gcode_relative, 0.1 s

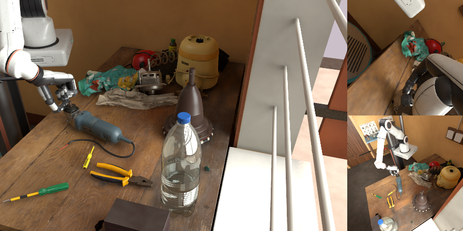R 202 -403 825, 27 -10 -96, 37 93 1, 0, tips 24 56 154, 26 77 157, 9 62 93, -14 59 83, -31 58 75. Base. Camera 442 -1478 1511, 14 81 -56, 99 -15 3

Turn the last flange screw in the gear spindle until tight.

G91 G1 X0.1 Y-0.5 Z0.1 A0.0 B0.0 C4.0 S0.0
M100 (thumb) -1.0 -1.1 0.0
M100 (index) -1.0 1.1 0.0
